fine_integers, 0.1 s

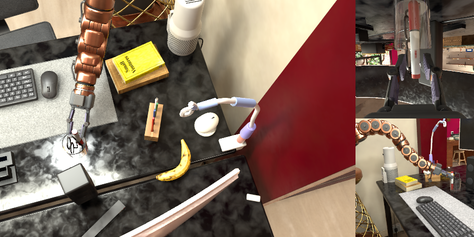R 764 -390 117, 80 -41 -44, 45 89 0, 33. Camera 1203 -280 1309, -31 18 -93, 28 96 9
76415,-39007,11724,4749,19833,-2989,3294

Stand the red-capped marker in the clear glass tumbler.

76329,-38969,11770,4745,19836,-2988,3297
